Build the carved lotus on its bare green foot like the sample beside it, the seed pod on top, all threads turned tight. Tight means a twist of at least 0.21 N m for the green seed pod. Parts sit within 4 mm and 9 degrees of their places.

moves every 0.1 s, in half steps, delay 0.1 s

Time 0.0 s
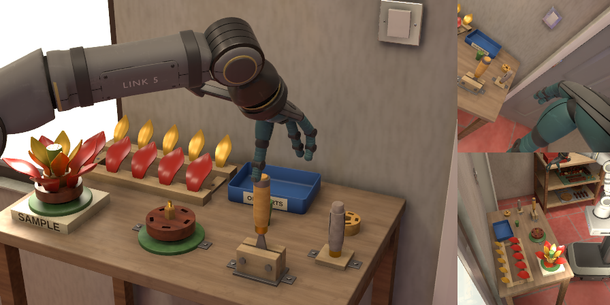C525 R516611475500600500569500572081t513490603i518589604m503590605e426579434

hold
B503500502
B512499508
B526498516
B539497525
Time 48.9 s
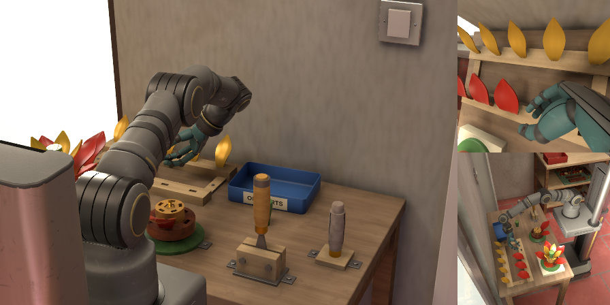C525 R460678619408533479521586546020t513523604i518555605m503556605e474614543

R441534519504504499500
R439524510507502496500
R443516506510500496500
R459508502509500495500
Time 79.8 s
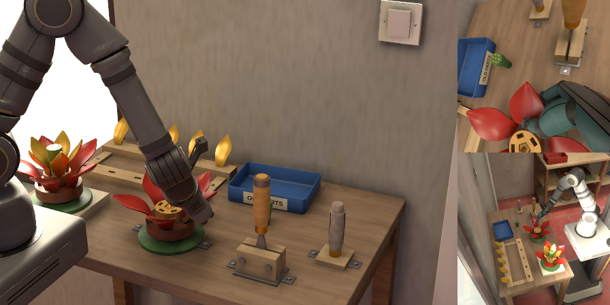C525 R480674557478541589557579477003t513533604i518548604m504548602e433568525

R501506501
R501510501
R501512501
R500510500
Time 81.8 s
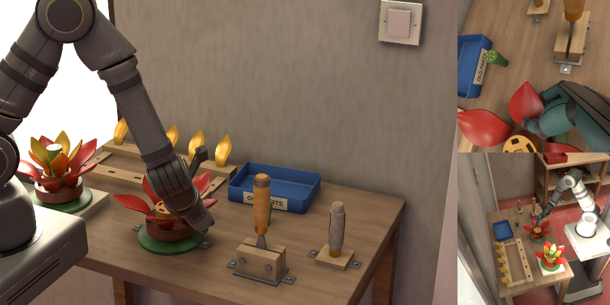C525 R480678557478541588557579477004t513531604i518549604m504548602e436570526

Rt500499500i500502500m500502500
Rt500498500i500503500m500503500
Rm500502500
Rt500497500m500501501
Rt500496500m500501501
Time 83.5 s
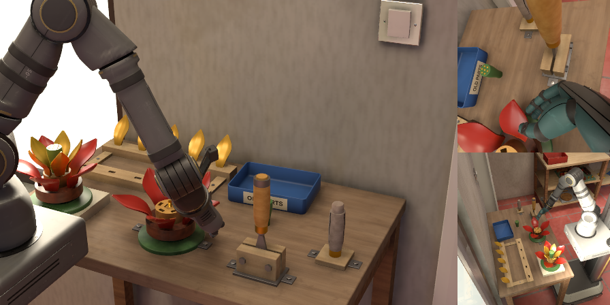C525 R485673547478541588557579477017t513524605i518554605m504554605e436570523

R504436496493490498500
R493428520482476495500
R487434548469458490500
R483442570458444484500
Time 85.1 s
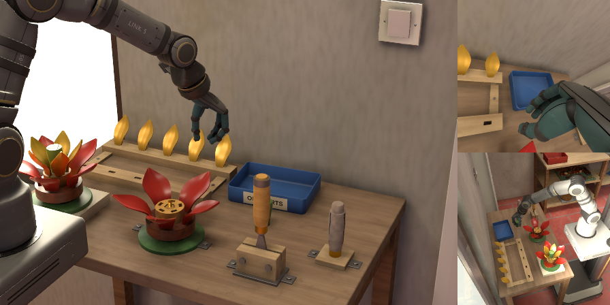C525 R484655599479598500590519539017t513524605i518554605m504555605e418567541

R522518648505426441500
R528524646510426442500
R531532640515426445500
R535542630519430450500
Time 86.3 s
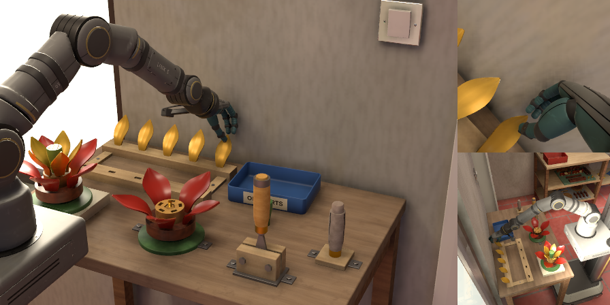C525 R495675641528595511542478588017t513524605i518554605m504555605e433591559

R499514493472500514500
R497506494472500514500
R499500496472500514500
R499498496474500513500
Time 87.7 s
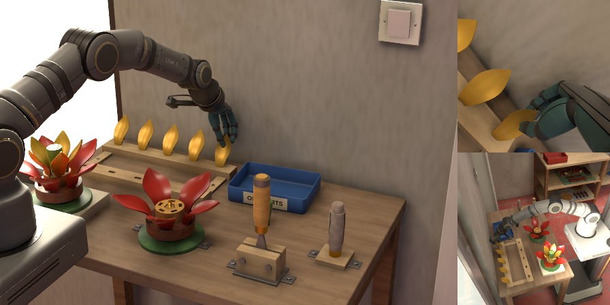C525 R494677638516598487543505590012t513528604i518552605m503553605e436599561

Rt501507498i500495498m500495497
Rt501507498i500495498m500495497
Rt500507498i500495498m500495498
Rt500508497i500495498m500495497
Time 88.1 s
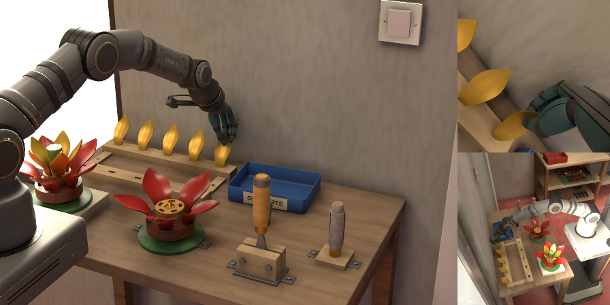C525 R494677638516598487543505590001t514535603i518548603m503547602e436599561

hold
Rm501496497
hold
hold
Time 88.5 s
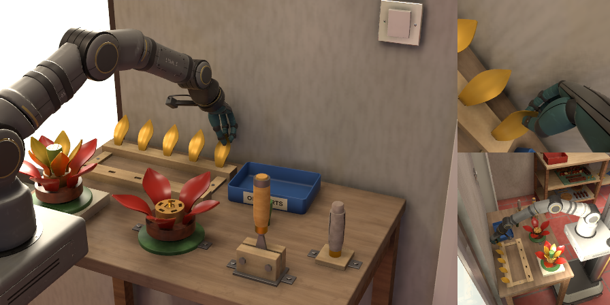C525 R494677638516598487543505590000t514535603i519548603m503546601e436599561

R499486499496500501500
R499474496491500502500
R497462494488500505500
R498462491487500507500
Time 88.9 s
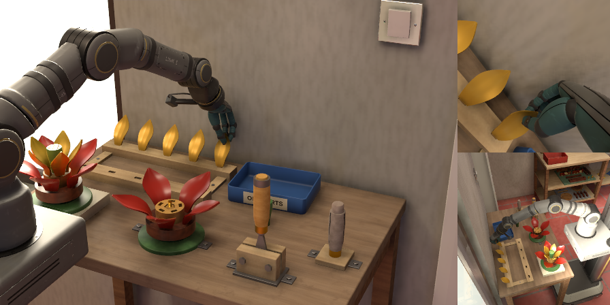C525 R494676638516598485543507590000t514535603i519548603m504546601e436598561

R497470494
hold
R500492497496500501500
hold
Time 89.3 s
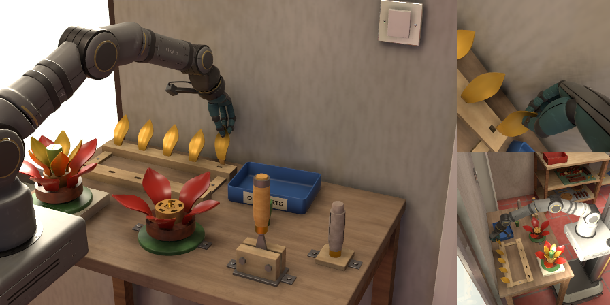C525 R494671637513597480543513589000t514535603i519548603m504546600e435598561

hold
R500500500500500500500
R499496499
R497482494500502500500
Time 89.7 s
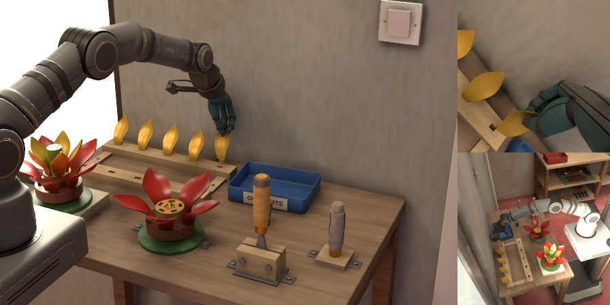C525 R494671637513597479543514589000t514535603i519548603m504546600e435598561

R498462486500506500500
R493444466499524501500
R488436443498546504500
R484438417498566507500
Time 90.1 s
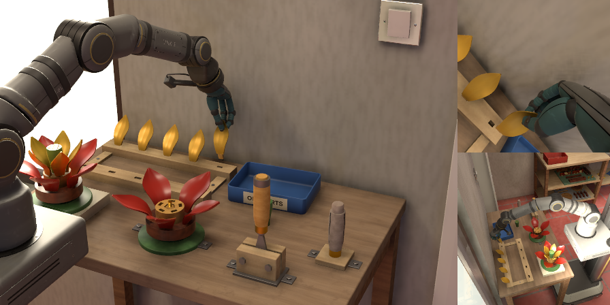C525 R493666634511597478548514586000t514535603i519548603m504546600e434594560

R479446400498580507500
R478456387498588507500
R477464380498592507500
R476470373500594508500
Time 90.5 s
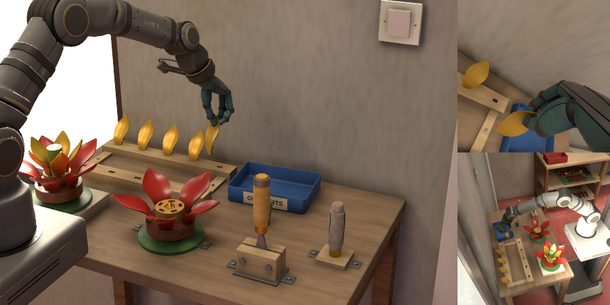C525 R489658620498597476578517560000t514535603i519548603m504546600e425582557

R473476370500594508500
R473480367501594507500
R473484367501594507500
R473488367501592507500
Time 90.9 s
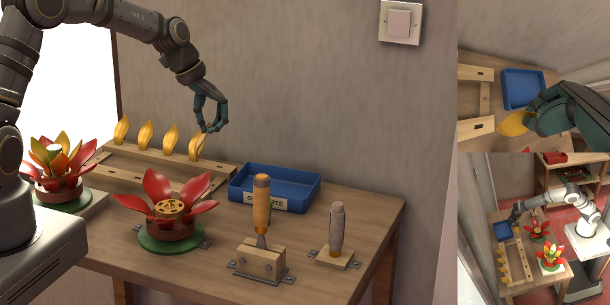C525 R485654600483597482597520516000t514535603i519548603m504546600e417573552

R472492369502592509500
R472494369504592507500
R470496370504594507500
R470498370504594504500
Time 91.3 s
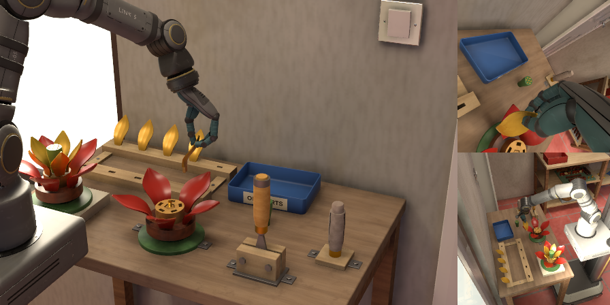C525 R480652580473596495592524470000t514535603i519548603m504546600e412568545

R470502376504592504500
R473506384506588503500
R475512396506582503500
R480522416504564502500
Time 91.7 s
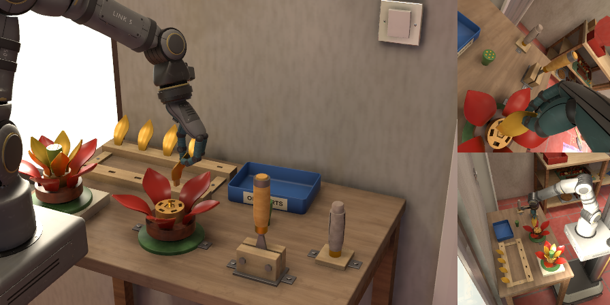C525 R475653562473596512567528431000t514535603i519548603m504546600e410563537

R484532438501544501500
R492540464500524500500
R495542483e505510526
R499532493
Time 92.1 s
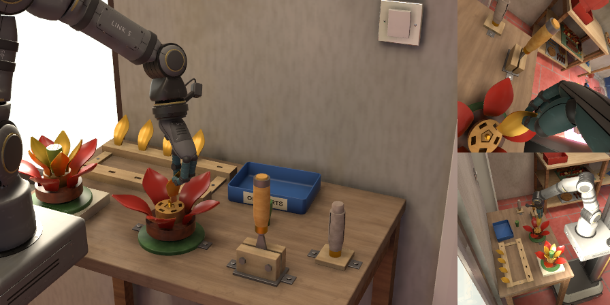C525 R473657553476595520548529417000t514535603i519548603m504546600e410562534

hold
hold
hold
R501500501
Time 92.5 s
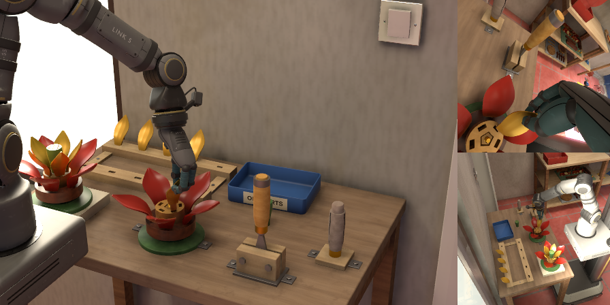C525 R473661552477595520548529417000t514535603i519548603m504546600e410563537

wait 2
R503500503
R503502503499500501500
R503504503
R503506503
R501510501
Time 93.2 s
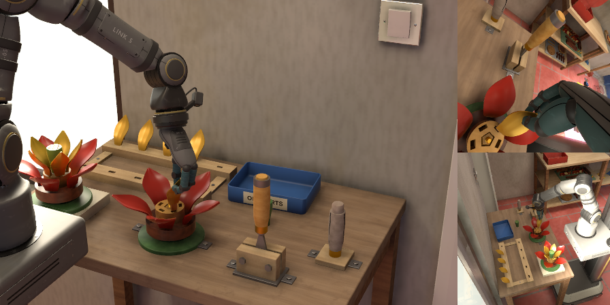C525 R473661553476595519548529417000t514535603i519548603m504546600e411564538

R501512501
hold
hold
hold
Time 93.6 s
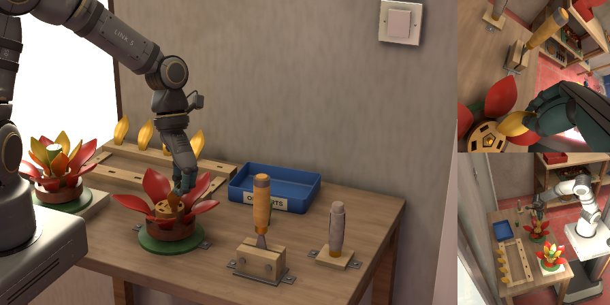C525 R473662553476595519547529417000t514535603i519548603m504546600e411564539

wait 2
R501504499
R501510499
R501514499
R500516500500502500500
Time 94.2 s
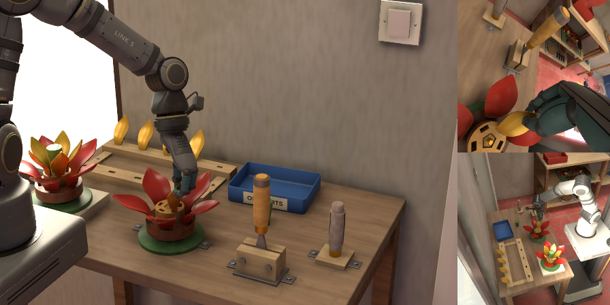C525 R473663553476595519547529417000t514535603i519548603m504546600e411564540

hold
hold
hold
hold
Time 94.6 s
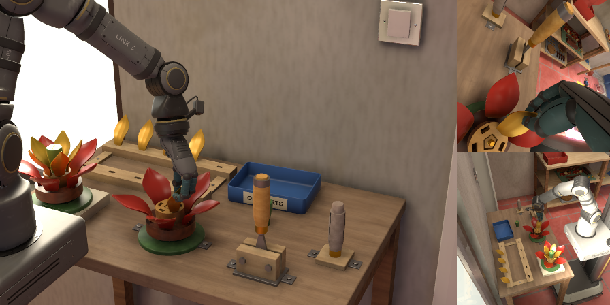C525 R473665553476595519547529416000t514535603i519548603m504546600e412565541

Rt500505498i500497499m500498499
Rt500501500i500499500m500499500
Rt500499500i500501500m500501500
R501498499t500498500i500502500m500502500
Rt500498500i500502500m500503500
R503496497i500502500
R505484493t500498500
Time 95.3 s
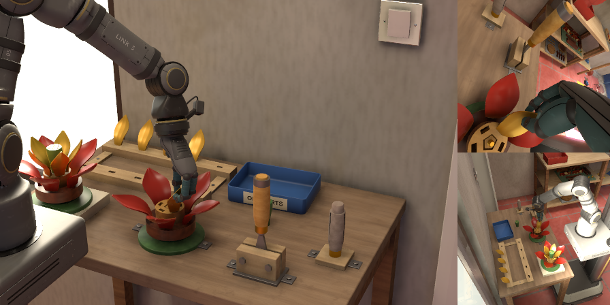C525 R473665552476595519547529416003t514533603i519550603m504548601e412565541

R508470488t499494501i499502501m500503502
R509454486t499493501i499502501m500504503
R510444488t499494501i499503502m499504504
R511440501500496500500t499496501m499503503
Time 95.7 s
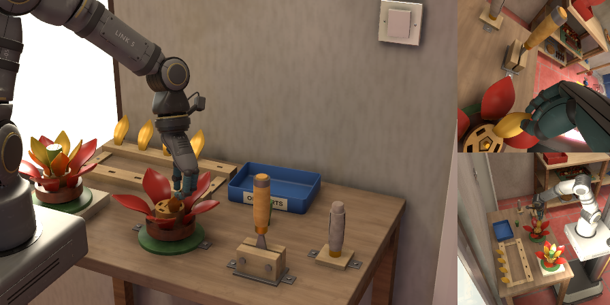C525 R474662551476595519547529416010t514528604i518552604m504551602e411564538

R515442522499490499500
R521454562494470497500m500501500
R527466600489450494500m500501500
R531480634483430491500
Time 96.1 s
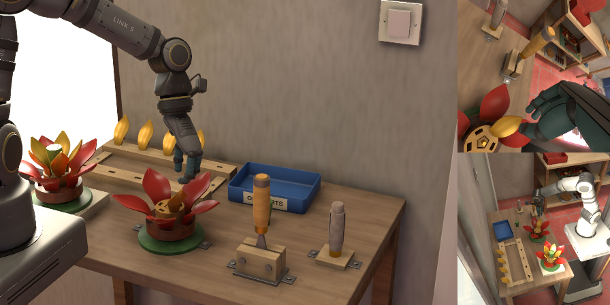C525 R476653553476595518551528419017t513524605i518554606m503554605e410562535

R530488654482418486500
R525494664484412485500
R521498668485408481500
R517502666490408480500
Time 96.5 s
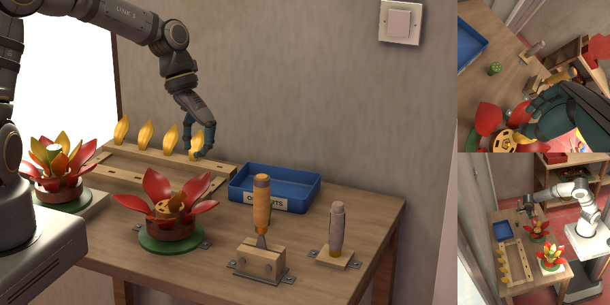C525 R481650574478598499580518443017t513524605i518554606m503555605e410567545

R511504663491408478500
R507506659494408476500
R503508654497408476500
R499512650500406476500
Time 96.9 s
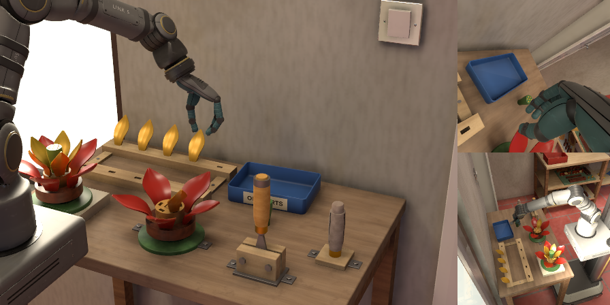C525 R483650599492599486599506486017t513524605i518554606m503555605e409573554

R495514643502406476500
R491518636505406476500
R489520630508408476500
R485526620511408476500
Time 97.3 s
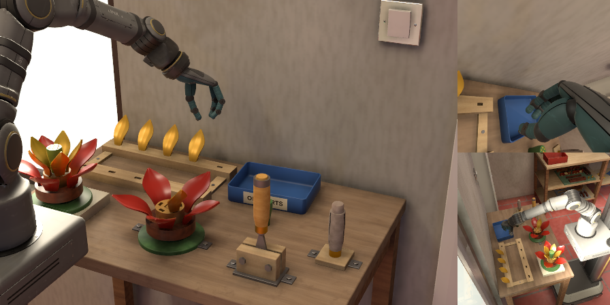C525 R484652621512598487593493535017t513524605i518554606m503555605e409577559

R481532610514408479500
R476544595515410481500
R477554578516418485500
R480564559515438489500
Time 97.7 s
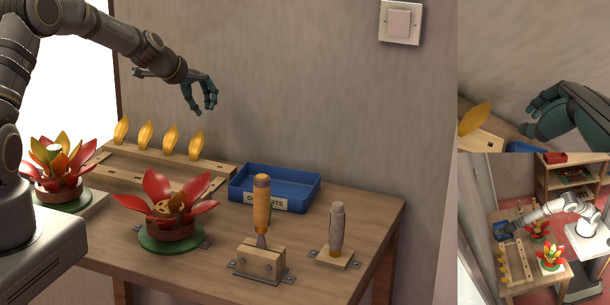C525 R481657639527596501565481574017t513524605i518554606m503555605e412581561

R487570539510462493500
R493568522
R498564513
R501558504496498504500
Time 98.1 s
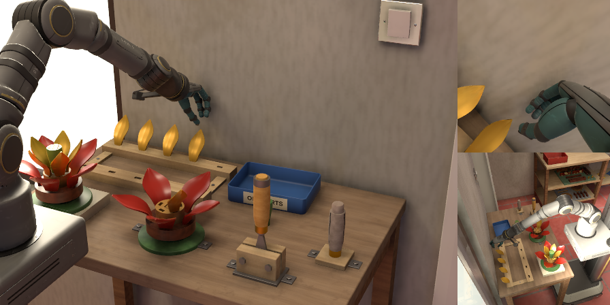C525 R478667648529595514542474587017t513524605i518554606m503555605e416587565

R501552499487500507500
R500538494480500510500
R499524493474500513500
R499510496472500514500
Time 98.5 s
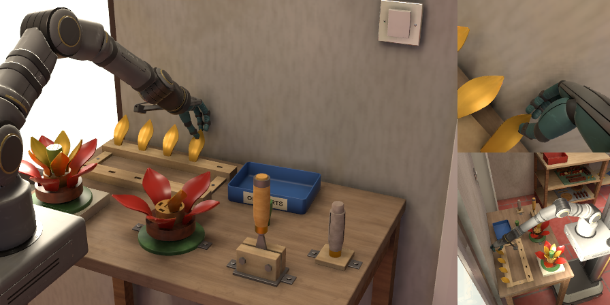C525 R478676648527596509542480588017t513524605i518554606m503555605e419592567

R499500496472498514500
R500496497472498514500
R499494496474498513500
hold
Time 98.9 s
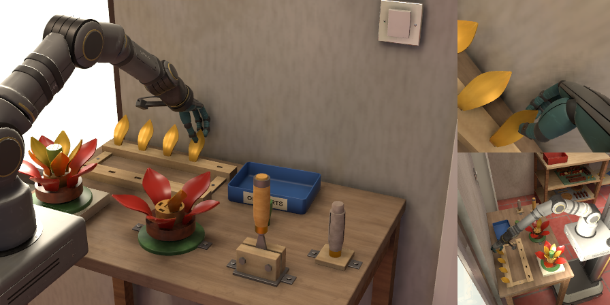C525 R478678647520598495543496590017t513524605i518554606m503555605e430594563

hold
hold
R501498499499500501500
hold
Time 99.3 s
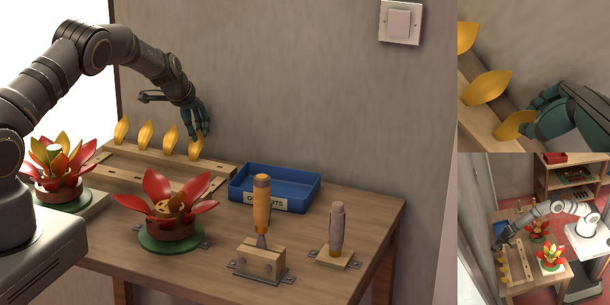C525 R477677646516598488542504591017t513524605i518554606m503555605e433596562

hold
hold
Rt500504500i500498500m500497500
Rt501509498i501495498m500495498
